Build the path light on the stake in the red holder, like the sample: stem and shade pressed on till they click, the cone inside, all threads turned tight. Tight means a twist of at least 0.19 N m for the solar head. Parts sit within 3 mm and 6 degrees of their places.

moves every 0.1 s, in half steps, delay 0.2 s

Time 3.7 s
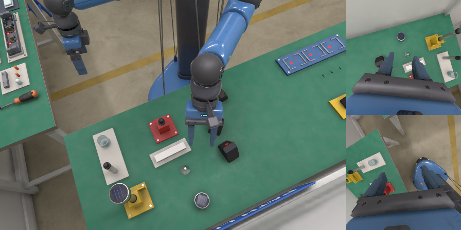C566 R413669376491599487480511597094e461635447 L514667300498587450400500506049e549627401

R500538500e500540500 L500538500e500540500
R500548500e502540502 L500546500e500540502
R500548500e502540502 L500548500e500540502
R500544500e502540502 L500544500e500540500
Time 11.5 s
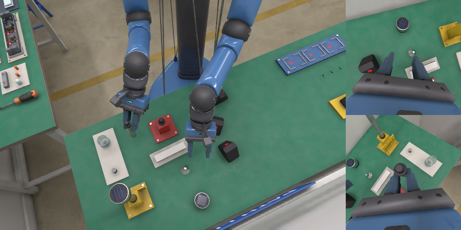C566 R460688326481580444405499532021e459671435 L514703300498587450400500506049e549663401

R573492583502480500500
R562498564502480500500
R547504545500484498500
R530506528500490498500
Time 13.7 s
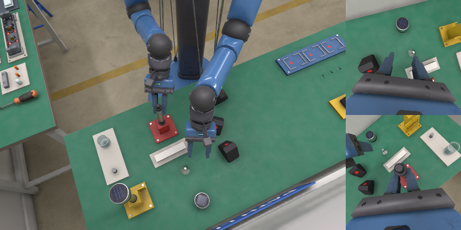C566 R480691336494581441401500510021e457671441 L514703300498587450400500506049e549663401

R500510500
hold
hold
hold
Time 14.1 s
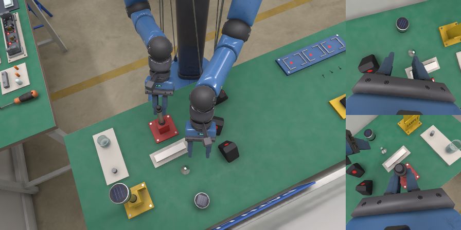C566 R480694336494581441401500510021e457671442 L514703300498587450400500506049e549663401

hold
R500510500
R500522500
R500526500
R500526502
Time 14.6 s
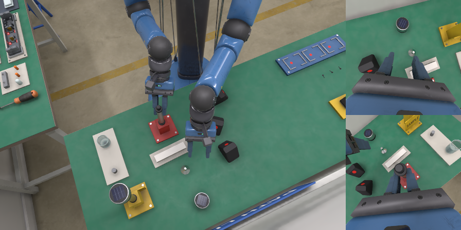C566 R480695336494581441401500510021e457671443 L514703300498587450400500506049e549663401

R500534502
R500540500
R500540500
R500538502
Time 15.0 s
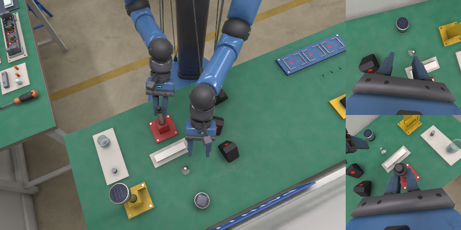C566 R480696336494578438401500511021e456671444 L514703301498586450400500506049e549663401

R500528502
R500516502512498501523
R500510502
R500506502508500499500
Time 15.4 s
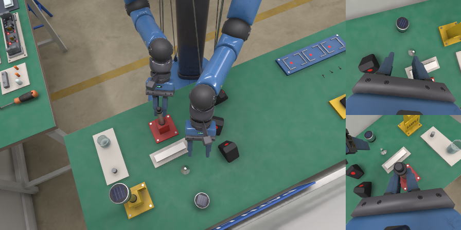C566 R480696336494578438401500511021e456671444 L514703300498587450400500506049e549663401

hold
hold
hold
hold
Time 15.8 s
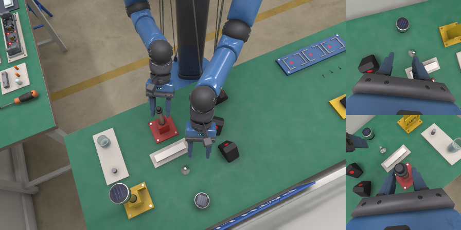C566 R480697336494580441401500510044e457671443 L514703300498587450400500506049e549663401

hold
hold
R501490512 L492506497496500500500
R502480524 L484514497490502501500
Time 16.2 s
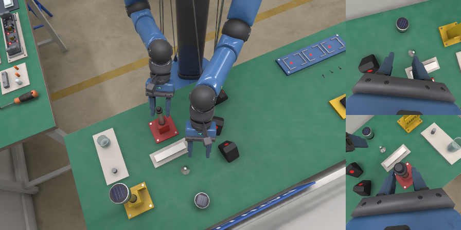C566 R480697336494581441401500510044e457671443 L514703300498587450400500506049e549663401

R504472536 L472522494478504503500
R499466546 L463530490468504502500
R481474549502504500500 L461532489470504502500
R455490543502510500528 L464530492478504503500
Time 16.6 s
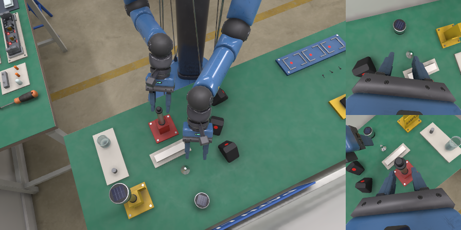C566 R480692342494580441401500510044e455671448 L509707298496580440400500507049e549664405

R422510527502522500500 L474522492488504501500
R395526509504530500500 L484514495
R389538481508534499500 L492506496
R393542455508532499500
